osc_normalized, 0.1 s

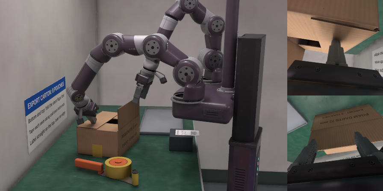R 357 -28 245, 32 2 -95, -7 100 0, 94. L 533 107 153, 3 -67 -74, 100 6 -1, 0. Base. Camera -319 1508 658, 38 -90 -23, -92 -39 0

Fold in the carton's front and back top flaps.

[0.077, 0.006, -0.020, 0.000, 0.000, 0.000, -1.00, 0.000, 0.000, 0.000, 0.000, 0.000, 0.000, 1.00, 0.000, 0.000, 0.000]
